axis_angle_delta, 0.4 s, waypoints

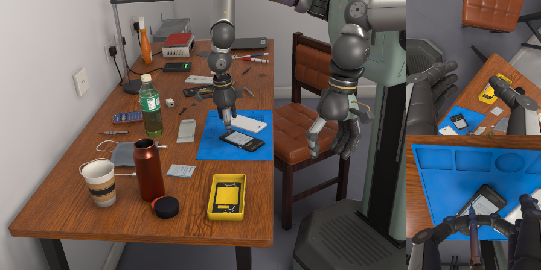R 491 -181 66, -7 3 -100, -43 -90 0, 5, tips 0 -13 129, 23 81 144, 0 10 131, -23 81 144. L 472 291 216, 18 0 -98, 98 -2 18, 52, tips 0 36 145, 23 -34 146, 0 -34 146, -23 -34 146. Base. Camera 1056 971 770, -33 -80 -49, -90 42 -8

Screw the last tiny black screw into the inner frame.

right position: 0.4 -0.1 -0.1; rotation: 0.00 0.00 1.00 55.2; gripper: 0.0; thumb: 0.0 2.1 -1.7; index: 0.0 0.1 -0.1; middle: 0.0 -3.3 -3.2; ring: 0.0 0.1 0.0
left position: 0.0 0.0 0.0; gripper: 5.2; thumb: 0.0 0.0 0.0; index: 0.0 0.0 0.0; middle: 0.0 0.0 0.0; ring: 0.0 0.0 0.0
base: 0.0 0.0 0.0
